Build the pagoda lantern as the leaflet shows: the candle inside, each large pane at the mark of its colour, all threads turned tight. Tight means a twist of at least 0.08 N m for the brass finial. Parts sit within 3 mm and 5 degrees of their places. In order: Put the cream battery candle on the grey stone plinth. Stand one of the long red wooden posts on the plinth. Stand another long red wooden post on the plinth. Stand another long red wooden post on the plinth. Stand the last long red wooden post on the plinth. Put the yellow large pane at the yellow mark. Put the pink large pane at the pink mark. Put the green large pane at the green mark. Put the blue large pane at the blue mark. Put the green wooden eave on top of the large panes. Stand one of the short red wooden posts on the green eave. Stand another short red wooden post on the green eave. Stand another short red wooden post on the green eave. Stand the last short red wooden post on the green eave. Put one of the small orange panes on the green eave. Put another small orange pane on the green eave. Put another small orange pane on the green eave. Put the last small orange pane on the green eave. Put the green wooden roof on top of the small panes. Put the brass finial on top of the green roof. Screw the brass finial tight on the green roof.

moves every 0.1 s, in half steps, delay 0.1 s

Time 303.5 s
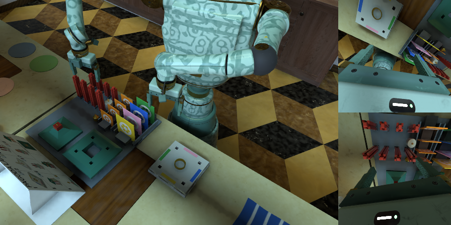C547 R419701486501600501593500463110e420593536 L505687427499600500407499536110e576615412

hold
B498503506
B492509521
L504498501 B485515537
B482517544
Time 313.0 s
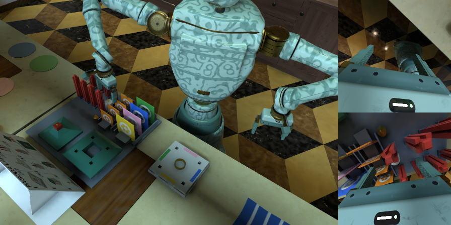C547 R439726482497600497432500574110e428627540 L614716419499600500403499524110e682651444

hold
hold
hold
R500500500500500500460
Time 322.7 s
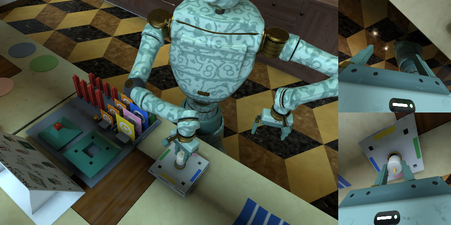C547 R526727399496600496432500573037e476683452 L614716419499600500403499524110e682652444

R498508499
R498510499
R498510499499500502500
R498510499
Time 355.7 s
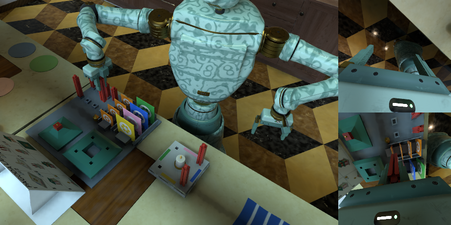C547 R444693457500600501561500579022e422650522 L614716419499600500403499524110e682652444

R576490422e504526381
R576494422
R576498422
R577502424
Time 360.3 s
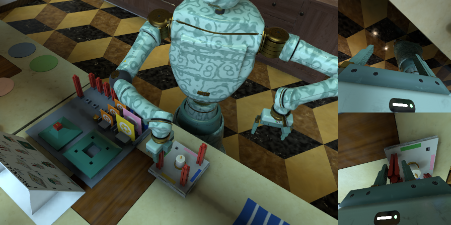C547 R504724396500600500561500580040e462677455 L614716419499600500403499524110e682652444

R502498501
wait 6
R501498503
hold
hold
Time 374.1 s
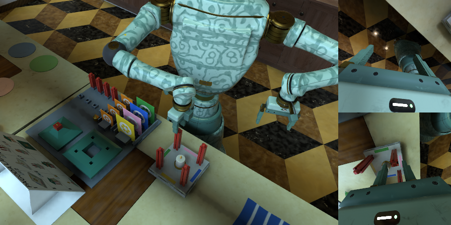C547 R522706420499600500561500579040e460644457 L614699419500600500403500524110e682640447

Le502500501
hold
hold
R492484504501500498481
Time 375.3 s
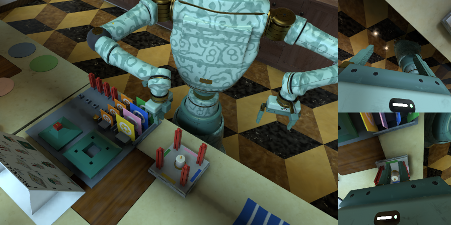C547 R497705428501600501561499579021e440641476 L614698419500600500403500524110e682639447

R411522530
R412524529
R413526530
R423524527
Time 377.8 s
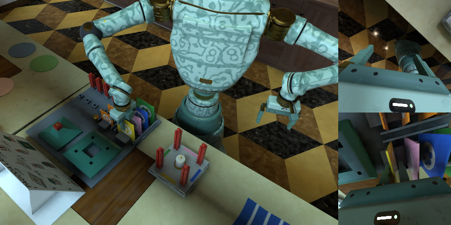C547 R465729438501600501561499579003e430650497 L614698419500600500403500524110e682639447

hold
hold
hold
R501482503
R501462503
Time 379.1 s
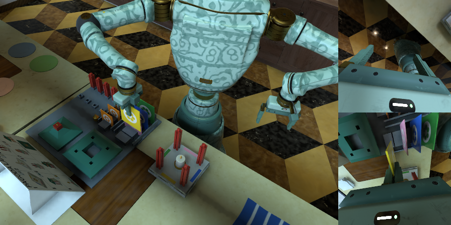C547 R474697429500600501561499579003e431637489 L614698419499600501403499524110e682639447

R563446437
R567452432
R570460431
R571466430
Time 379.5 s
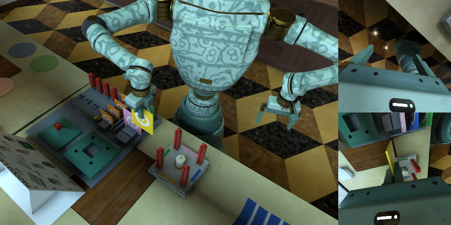C547 R490685413500600501561499579003e444630469 L614698419499600501403499524110e682639447

R571474430
R572480428
R573488426
R571496425
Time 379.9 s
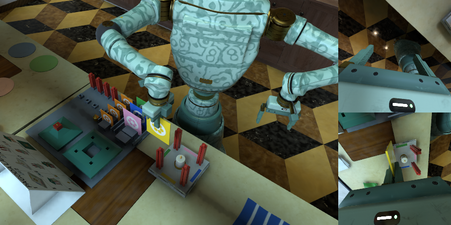C547 R503681400500600502561499579003e456627459 L614698419499600500403499524110e682639447

R561508437
R549518451
R529522469
R513522485
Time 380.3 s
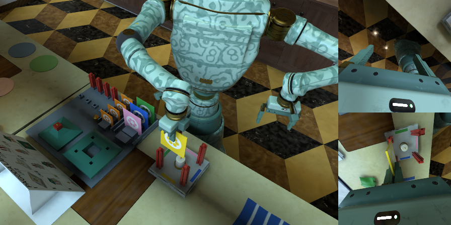C547 R515683388500600501561499579003e474629449 L614698419499600501403499524110e682639447

R502514497
hold
hold
hold
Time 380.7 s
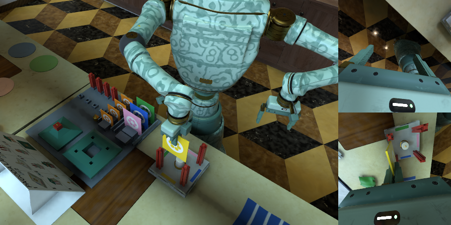C547 R516686386500600500561500579003e477631448 L614698419499600501403499524110e682639447

R500500500
R497504501
R497508501
R496510502
R498510503
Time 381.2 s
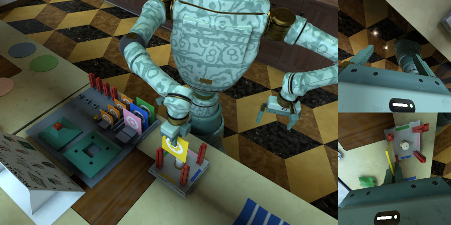C547 R516687386500600500561500579003e477631448 L614698419499600501403499524110e682639447

R499510502
R499510502
R499510502
R499508502
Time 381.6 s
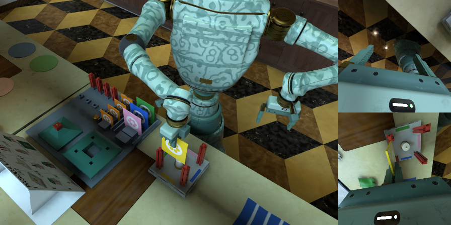C547 R516690387500600500561500579003e477633448 L614698419499600501403499524110e682639447

R500508500
R500510500
R502510501
R501510503
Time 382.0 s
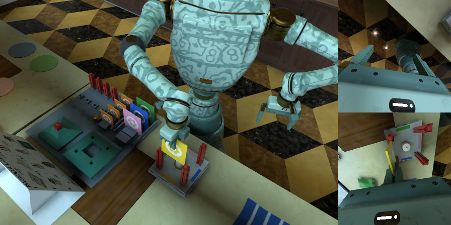C547 R516692386500600500561500579003e477634448 L614698419499600501403499524110e682639447

R499510502
R499508502
R500504500
hold
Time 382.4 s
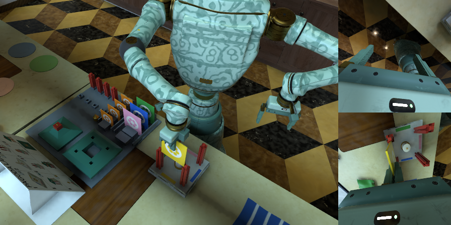C547 R516694387500600500561500579003e477635448 L614698419499600501403499524110e682639447

hold
hold
R499516502
R500538500
R500560500
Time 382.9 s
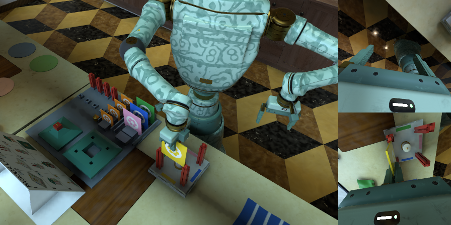C547 R516695387500600500561500579003e477636448 L614698419499600500403499524110e682639447

R500574500
R501586503
R501586503
R499572502497500501500
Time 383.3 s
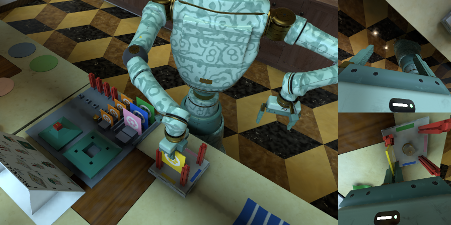C547 R516713387500600501561499579003e480648449 L614698419499600501403499524110e682639447

R499554502
R500532500
R500516500500500500518
R500504500
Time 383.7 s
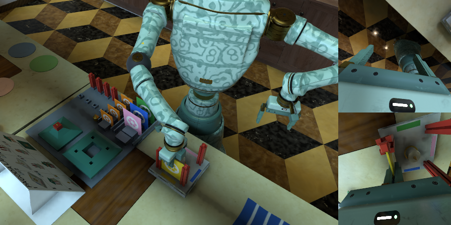C547 R516723387501600500561500579003e482652450 L614698419499600501403499524110e682639447

hold
hold
hold
hold
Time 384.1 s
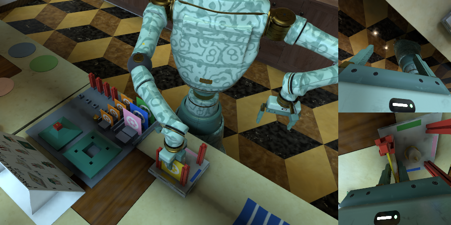C547 R516723386500600500561500579021e482652450 L614698419499600501403499524110e682639447

R499480502
R499460502
R500436500e485460494
R499422504
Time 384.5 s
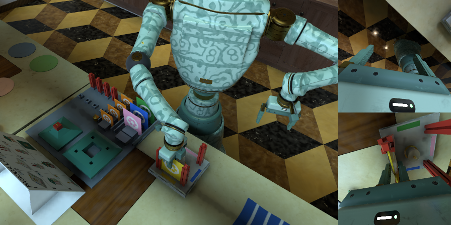C547 R515719386500600500561500579021e481650449 L614698419499600501403499524110e682639447

R487416522
R470426547
R450450568
R439478584
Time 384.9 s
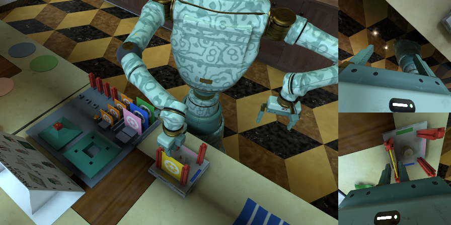C547 R511702393500600499561501579021e466639453 L614699419499600501403499524110e682639447

R436500592
R436510592
R437518590
R436522592
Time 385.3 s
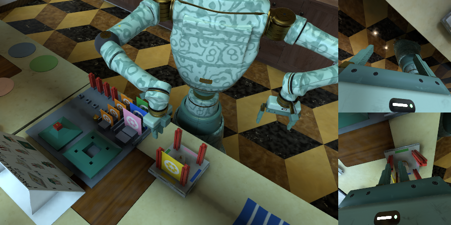C547 R499702409500600499561501579021e451639463 L614698419499600501403499524110e682639447

R437524590
R437528590
R437530590
R438530586
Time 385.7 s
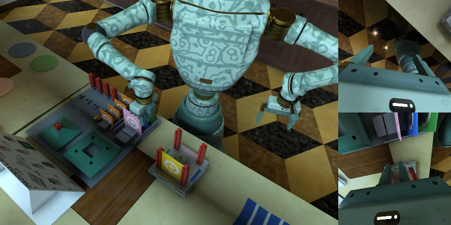C547 R484707430501600499561500579021e433641485 L614698419499600501403499524110e682639447

R446526574502500501500
R457522562
R469516544
R481510528
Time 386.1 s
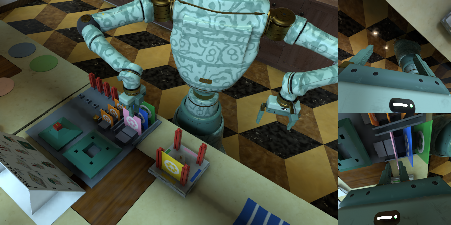C547 R475712443500600500561500579021e428642498 L614698419499600501403499524110e682639447

R491506513
hold
hold
hold
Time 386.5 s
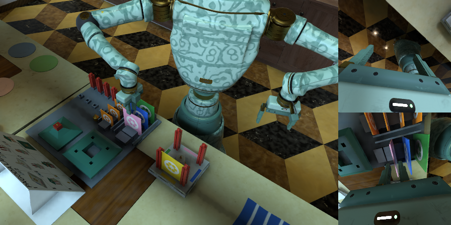C547 R472714447500600500561500579021e427642502 L614698419499600501403499524110e682639447

R500512500
R500526500
R500544500
R502556501
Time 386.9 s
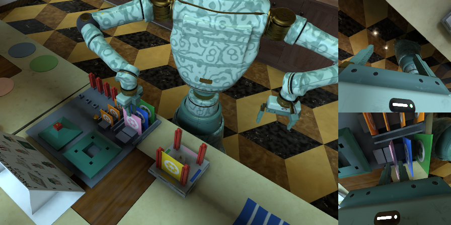C547 R472718447500600500561499579021e427643502 L614698419499600500403499524110e682639447

R499554502
R499542502500500500500
R500526500
R502512501
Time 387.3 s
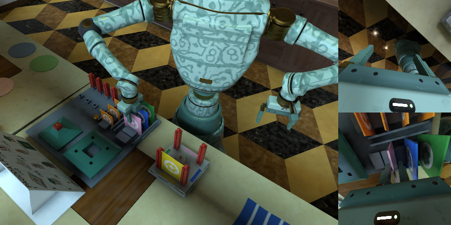C547 R472728447500600501561499579021e428648500 L614698419499600500403499524110e682639447

R500504500
hold
hold
R502498501500500500479
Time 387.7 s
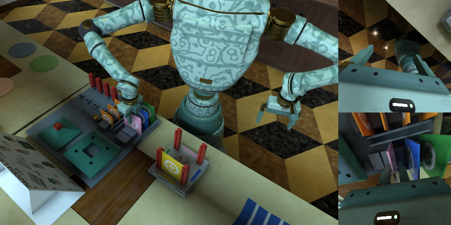C547 R472729447500600501561499579021e429649500 L614698419499600500403499524110e682639447

hold
hold
hold
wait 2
R499482502
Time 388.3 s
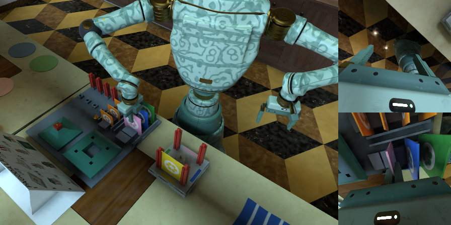C547 R472729447500600501561499579003e429649500 L614698419499600501403499524110e682639447

R500462500
R503440499
R507424497
R516410491
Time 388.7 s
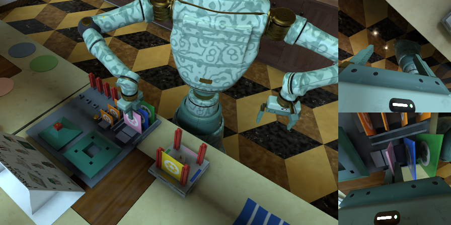C547 R472720447500600500561500579003e427644501 L614698419499600501403499524110e682639447

R530406484e502458472
R547410474e513460450
R557420467e518462439
R566430461
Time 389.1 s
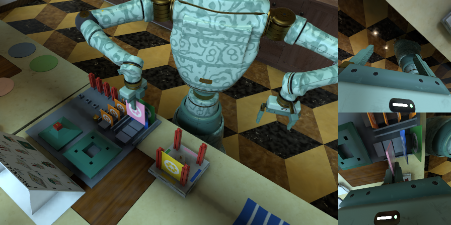C547 R478703444500600500561500579003e428638496 L614698419499600500403499524110e682639447

R573436458
R580444455
R584452453
R585460452
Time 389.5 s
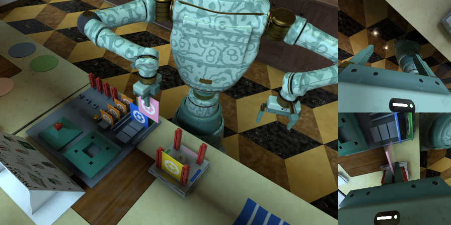C547 R493690435499600501561500579003e436630479 L614698419499600500403499524110e682639447

R586466450
R587474448498498499500
R589478450
R591486449
